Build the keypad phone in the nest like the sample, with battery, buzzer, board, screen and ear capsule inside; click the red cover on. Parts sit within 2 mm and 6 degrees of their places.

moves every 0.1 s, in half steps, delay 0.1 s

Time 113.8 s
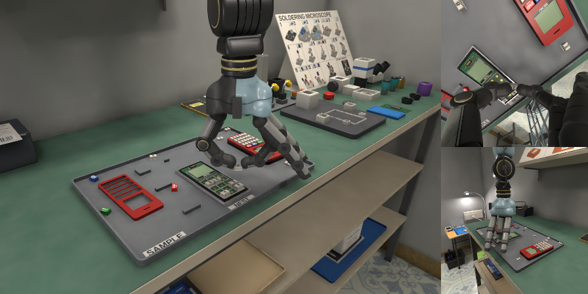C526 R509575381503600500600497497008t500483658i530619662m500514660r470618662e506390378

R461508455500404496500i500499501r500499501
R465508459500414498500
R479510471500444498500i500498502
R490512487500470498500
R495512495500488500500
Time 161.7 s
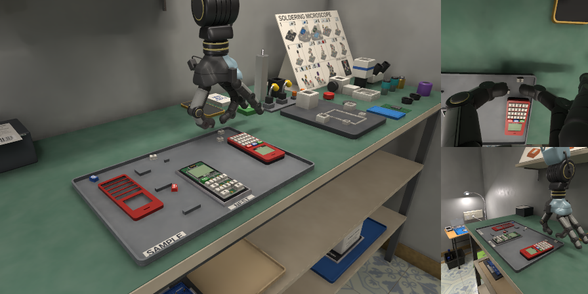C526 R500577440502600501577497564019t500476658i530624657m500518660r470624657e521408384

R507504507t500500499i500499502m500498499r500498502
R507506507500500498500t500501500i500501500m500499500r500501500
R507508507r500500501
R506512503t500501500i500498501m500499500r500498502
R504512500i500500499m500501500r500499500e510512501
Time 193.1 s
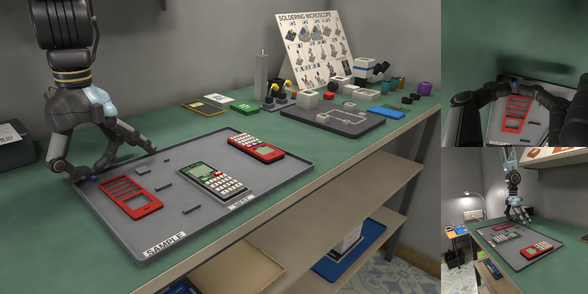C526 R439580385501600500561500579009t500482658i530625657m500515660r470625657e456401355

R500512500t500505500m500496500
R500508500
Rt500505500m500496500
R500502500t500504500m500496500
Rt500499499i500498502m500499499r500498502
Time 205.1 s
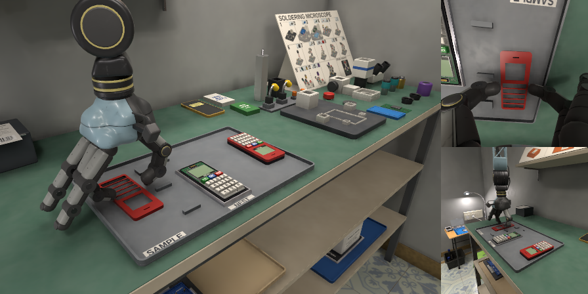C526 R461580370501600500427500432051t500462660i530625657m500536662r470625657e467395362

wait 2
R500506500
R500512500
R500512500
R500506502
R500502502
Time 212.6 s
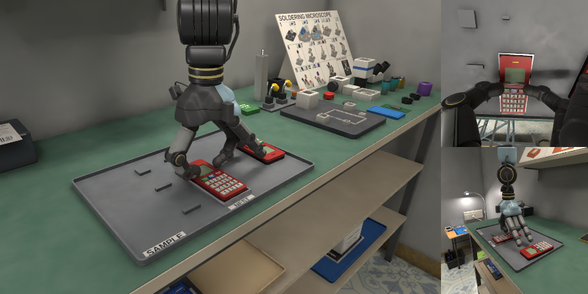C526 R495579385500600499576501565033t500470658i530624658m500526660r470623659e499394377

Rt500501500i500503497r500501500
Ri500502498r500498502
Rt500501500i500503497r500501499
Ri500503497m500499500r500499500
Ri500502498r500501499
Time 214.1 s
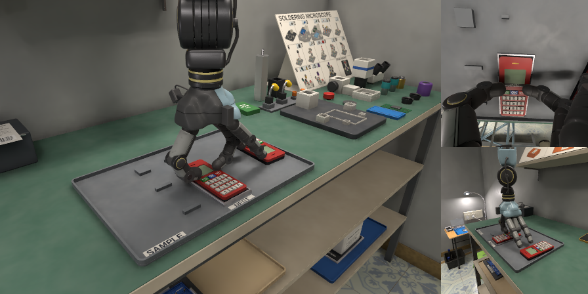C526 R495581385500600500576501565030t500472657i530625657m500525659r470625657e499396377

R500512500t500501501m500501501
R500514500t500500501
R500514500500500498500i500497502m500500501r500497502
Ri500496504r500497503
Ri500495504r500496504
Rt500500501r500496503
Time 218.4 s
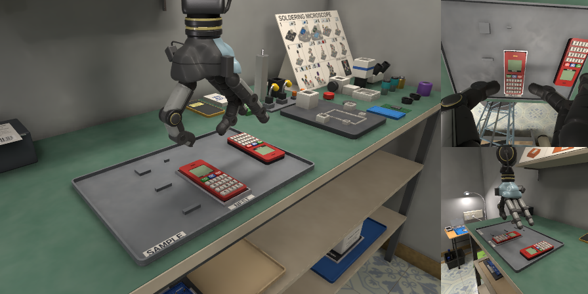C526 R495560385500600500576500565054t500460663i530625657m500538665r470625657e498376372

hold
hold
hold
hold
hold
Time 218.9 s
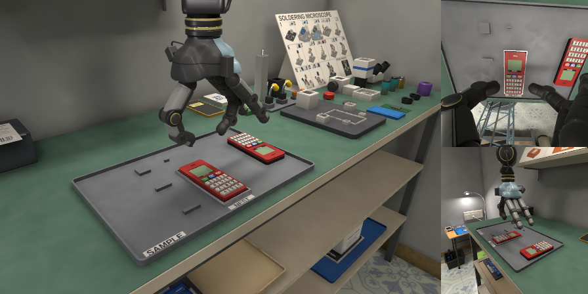C526 R495560385500600500576500565054t500460663i530625657m500538665r470625657e498376372

done
